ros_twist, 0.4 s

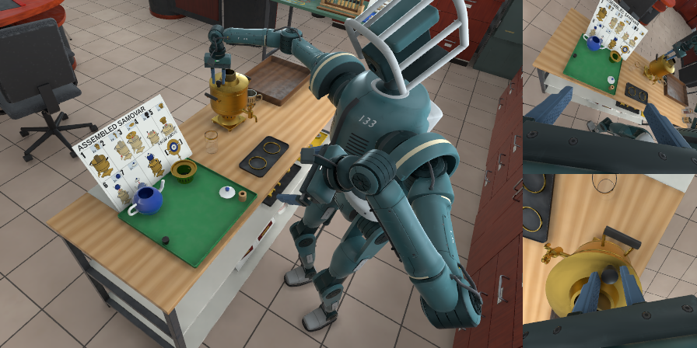R 334 -686 270, -1 0 -100, 95 -32 -1, 32. L 373 172 533, 28 -69 -66, -69 -62 36, 110. Base. Camera 648 611 1056, -28 -64 -72, -94 33 7

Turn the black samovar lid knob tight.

right_twist: {linear: {x: -0.001, y: 0.000, z: -0.005}, angular: {x: 0.02, y: 0.00, z: 1.22}}
right_gripper: {position: 0.032}
left_twist: {linear: {x: 0.000, y: 0.000, z: 0.000}, angular: {x: 0.00, y: 0.00, z: 0.00}}
left_gripper: {position: 0.110}
cmd_vel: {linear: {x: 0.000, y: 0.000}, angular: {z: 0.000}}
